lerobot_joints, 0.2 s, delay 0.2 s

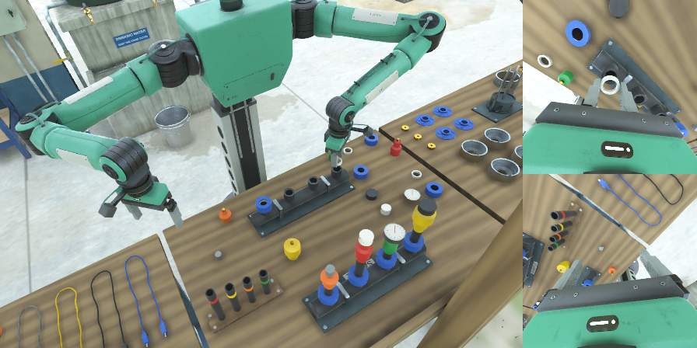R joints 73 79 -64 111 -90 99 -103, 490 -466 320, 0 0 -100, -71 -70 0, 110. L joints 87 41 -112 124 74 -71 118, 427 147 136, 0 0 -100, 52 -86 0, 35. Torso joints 770. Base. Camera 1093 -415 983, -64 26 -72, 48 87 -11
{"right_j1.pos": 72.7, "right_j2.pos": 78.8, "right_j3.pos": -64.0, "right_j4.pos": 111.4, "right_j5.pos": -90.0, "right_j6.pos": 99.2, "right_j7.pos": -102.8, "right_grip.pos": 100, "left_j1.pos": 87.3, "left_j2.pos": 40.8, "left_j3.pos": -112.3, "left_j4.pos": 124.5, "left_j5.pos": 74.1, "left_j6.pos": -71.3, "left_j7.pos": 117.8, "left_grip.pos": 32, "t1.pos": 770.0, "forward.pos": 0.0, "left.pos": 0.0, "turn_left.pos": 0.0}

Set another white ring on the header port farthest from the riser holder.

{"right_j1.pos": 72.6, "right_j2.pos": 78.9, "right_j3.pos": -64.0, "right_j4.pos": 111.3, "right_j5.pos": -90.0, "right_j6.pos": 99.1, "right_j7.pos": -102.8, "right_grip.pos": 100, "left_j1.pos": 86.3, "left_j2.pos": 40.6, "left_j3.pos": -112.6, "left_j4.pos": 123.8, "left_j5.pos": 73.1, "left_j6.pos": -70.6, "left_j7.pos": 117.7, "left_grip.pos": 29, "t1.pos": 770.1, "forward.pos": 0.1, "left.pos": -0.1, "turn_left.pos": 0.0}
